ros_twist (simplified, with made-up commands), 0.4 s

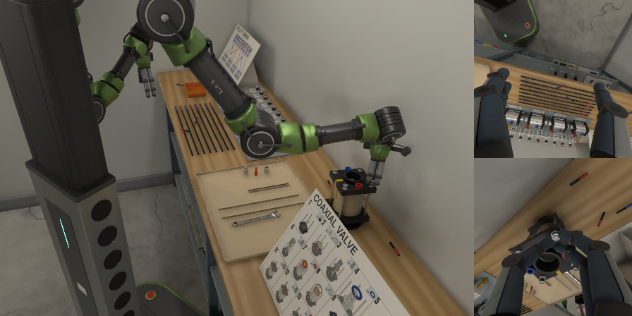R 521 -602 1054, 0 0 -100, -92 -38 0, 5, tips 0 -9 145, 12 16 147, -12 8 147. L 414 319 1136, 0 0 -100, 42 91 0, 126, tips 0 75 145, 12 -74 147, -12 -74 147. Base. Camera -518 -900 1780, 65 52 -55, 63 -78 1

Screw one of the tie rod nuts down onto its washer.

right_twist: {linear: {x: 0.000, y: 0.000, z: 0.001}, angular: {x: 0.00, y: 0.00, z: 0.01}}
right_gripper: {position: 0.000}
right_thumb: {thumb_x: 0.000, thumb_y: 0.000, thumb_z: 0.000}
right_index: {index_x: 0.000, index_y: -0.020, index_z: 0.000}
right_middle: {middle_x: 0.000, middle_y: 0.000, middle_z: 0.000}
left_twist: {linear: {x: 0.000, y: 0.000, z: 0.000}, angular: {x: 0.00, y: 0.00, z: 0.00}}
left_gripper: {position: 0.126}
left_thumb: {thumb_x: 0.000, thumb_y: 0.000, thumb_z: 0.000}
left_index: {index_x: 0.000, index_y: 0.000, index_z: 0.000}
left_middle: {middle_x: 0.000, middle_y: 0.000, middle_z: 0.000}
cmd_vel: {linear: {x: 0.000, y: 0.000}, angular: {z: 0.000}}
